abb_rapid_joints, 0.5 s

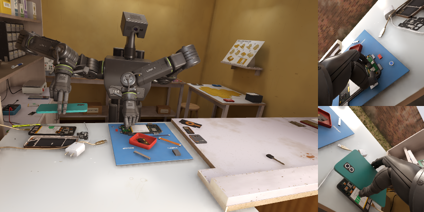R joints 134 58 -124 116 80 -62 50, 516 -239 104, 2 -8 -100, 99 14 1, 72, tips 13 -2 105, 20 82 105, 5 82 106, -9 36 47, -19 35 43. L joints 120 13 -118 113 74 -69 110, 475 -7 8, -4 -1 -100, -99 -12 4, 2, tips 15 -28 89, 16 -48 89, 6 -38 53, -9 -36 47, -18 -35 43. Torso joints 667. Base. Camera 1260 -37 375, -93 19 -31, 16 98 12
T_ROB_R: MoveAbsJ [134.3,58.0,-124.1,116.4,80.4,-61.8,50.1], vmax, fine, tool0;
T_ROB_R: g_MoveTo 72.1;
T_ROB_R: Set_thumb [12.7,-2.5,104.8];
T_ROB_R: Set_index [19.9,82.2,105.3];
T_ROB_R: Set_middle [5.2,82.4,106.1];
T_ROB_R: Set_ring [-8.9,35.8,46.6];
T_ROB_R: Set_little [-18.6,35.4,42.8];
T_ROB_L: MoveAbsJ [119.5,13.5,-118.0,112.7,74.0,-69.0,109.5], vmax, fine, tool0;
T_ROB_L: g_MoveTo 2.3;
T_ROB_L: Set_thumb [14.7,-28.0,89.4];
T_ROB_L: Set_index [15.6,-47.9,89.5];
T_ROB_L: Set_middle [5.7,-37.9,52.5];
T_ROB_L: Set_ring [-8.7,-35.6,47.3];
T_ROB_L: Set_little [-18.2,-35.0,43.0];
Set_torso [667.1];
Set_base [0.0,0.0,0.0];

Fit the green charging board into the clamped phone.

T_ROB_R: MoveAbsJ [134.1,57.6,-124.1,115.6,80.7,-61.6,49.7], vmax, fine, tool0;
T_ROB_R: g_MoveTo 57.0;
T_ROB_R: Set_thumb [13.8,31.7,103.0];
T_ROB_R: Set_index [19.3,64.1,107.0];
T_ROB_R: Set_middle [5.0,64.5,105.4];
T_ROB_R: Set_ring [-9.0,36.0,46.3];
T_ROB_R: Set_little [-18.1,34.7,42.6];
T_ROB_L: MoveAbsJ [118.4,13.0,-118.7,112.1,73.4,-68.6,109.7], vmax, fine, tool0;
T_ROB_L: g_MoveTo 0.0;
T_ROB_L: Set_thumb [15.7,-37.9,86.4];
T_ROB_L: Set_index [17.3,-40.4,87.4];
T_ROB_L: Set_middle [5.7,-37.9,52.4];
T_ROB_L: Set_ring [-8.9,-35.8,47.0];
T_ROB_L: Set_little [-17.9,-35.0,42.9];
Set_torso [665.7];
Set_base [0.0,0.1,0.0];
